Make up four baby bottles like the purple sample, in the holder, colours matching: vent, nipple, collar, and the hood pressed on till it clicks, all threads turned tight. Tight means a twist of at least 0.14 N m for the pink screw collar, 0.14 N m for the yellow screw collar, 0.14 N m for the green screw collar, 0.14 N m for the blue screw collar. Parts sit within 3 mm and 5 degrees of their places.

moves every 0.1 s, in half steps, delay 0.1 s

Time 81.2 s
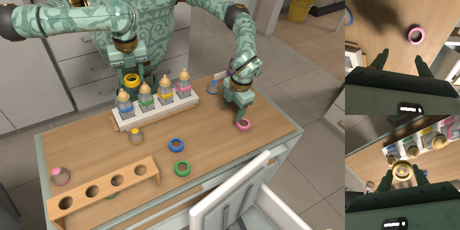C549 R469629401500600500595500531054e396577398 L557664393499600501550501413072e559608465

R599484569500482498500 L541518492500476498500
R576512554500486498500 L518506495500488498500
R552542537502490498500 L502500498498498500503
R527550520
R511542506
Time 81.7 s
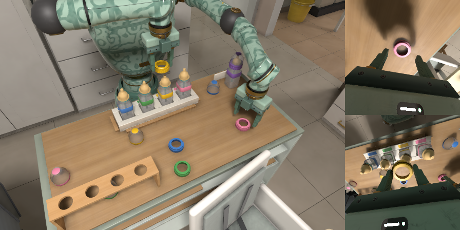C549 R491630416499600500589501545054e421575400 L568669391500600500567500426075e555610462

R502522502 L498498500500500498500
R498506502
hold
hold
hold
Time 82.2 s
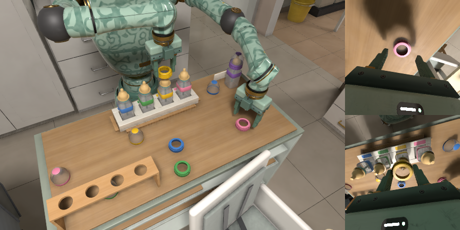C549 R493636417500600500589500545054e422579399 L568669391500600500567500426075e556610463

hold
hold
L498498500
R498500500
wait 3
R500508500507500503500 L500510502
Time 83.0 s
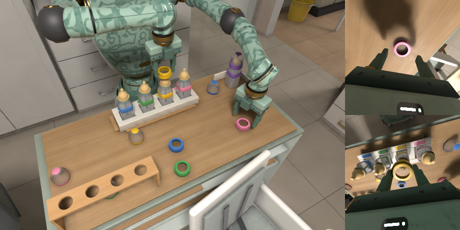C549 R492636417500600500589500545054e422579399 L567668391500600500567500426075e556610462

R502518498515500508500 L500520502
R503530495524500513500 L498534502
R503538495524500513500 L499540504
R504536497515500508500 L500534502
R500526502 L500524502
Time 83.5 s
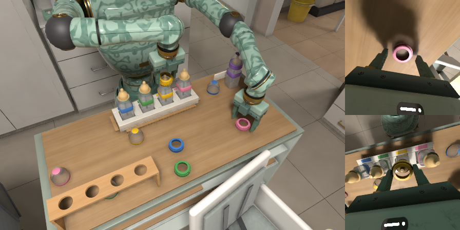C549 R493643416491598517589500545054e425584399 L567676392500600500567500426075e555614463

R495514507 L498512502
R493506509495500497500
R497502507483500492500
R499502504474500488500 L500498500
R500504500478500487500
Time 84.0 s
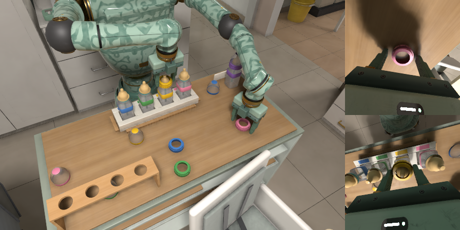C549 R493647417495599509589501545054e425586398 L567679392500600500567500426075e555615462

R500504498484500490500 L498498500500500500476
R500506498
R498508500
R498506500
hold
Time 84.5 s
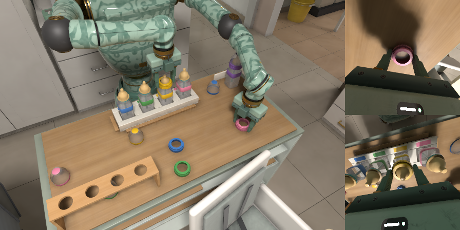C549 R493648417500600500589500545054e423586398 L567679392500600500567500426054e554615462

L500500500500500500496
hold
R498504500500506500500
R498504500500532500500
R498504500500562502500
R498504500500588502500
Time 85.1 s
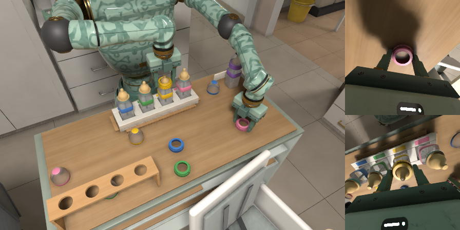C549 R493648417501600500595499530054e422586397 L567679392500600500567500426054e554615462

R498506500500604502500
R498506500500610500500e499528494
R500504500500612500500
R500504500500614500500
R500506500500614500500
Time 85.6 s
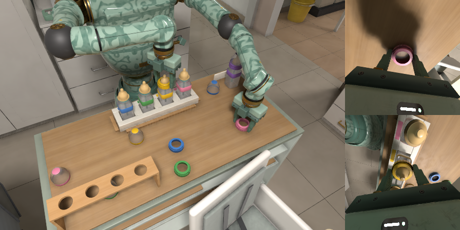C549 R492648417500600500578500438054e423591396 L567679392500600500567500426054e554615462

R500504500500612500500
R500504498500612500500e499532496
R500504498500614500500
R500506498500614500500
R500506500498614500500
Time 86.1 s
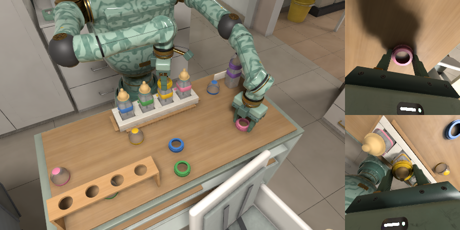C549 R492648417500600501485501401054e423597396 L567679392500600500567500426054e554615462

R500506500498612500500
R500504498498612500500
R500504498500614500500e504538499
R500506498500612500500
R500506500498614500500
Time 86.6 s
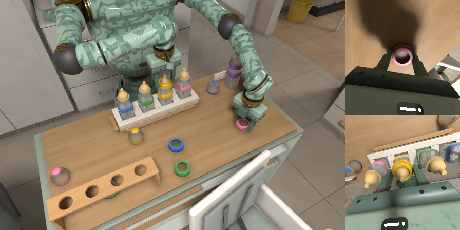C549 R493648417500600500407500464054e424604396 L567679392500600500567500426054e554615462

R500506500498614500500
R500506500500612500500e503522504
R500506498500612500500e500514502
R500506498500612500500e498504500
R500506498500614500500e496506499
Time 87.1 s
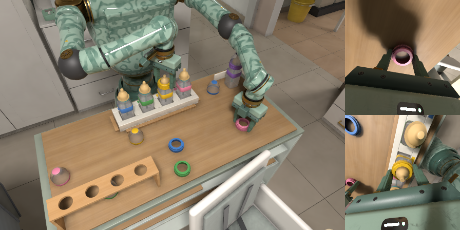C549 R492649417500600500422500563054e425610396 L567679392500600500567500426054e554615462

R500506498500614500500e498506500
R500506498498612500500
R500506498498608500500
R500506498498582498500
R500504498498550498512
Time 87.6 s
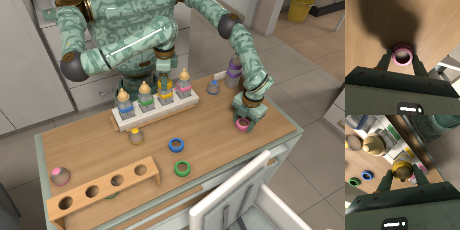C549 R493649417500600500512500599054e426612397 L567679392500600500567500426054e554615462

R500504498500524500500
hold
R498500502500502500500
R498498502498496500500
R500498500498468500500
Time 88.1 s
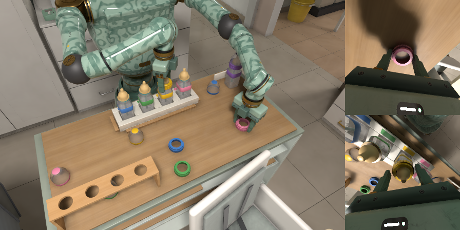C549 R492650417500600500527500596066e425615397 L567679391500600500567500426054e554615462

R500500500500434500500
R498500500500408500500
R498498502500392500500
R500498502500386500500
R500500500500386500500
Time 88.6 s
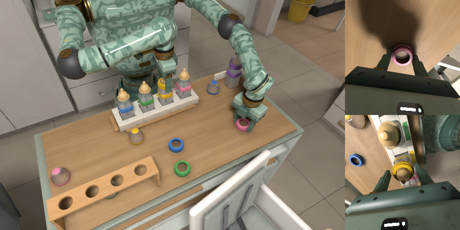C549 R492650417500600500453500588066e424609396 L567679391500600500567500426054e554615462

R500500500500386500500
R498498502500386500500
R498498502500384500500e496478499
R500498500500384500500
R500498500500386500500
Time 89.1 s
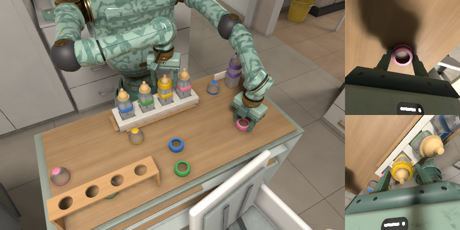C549 R492650417500600500400500499066e423601395 L567679392500600500567500426054e554615462

R500498500500386500500
R498500500500384500500
R500500500500384500500
R500498502500384500500
R500498502500386500500
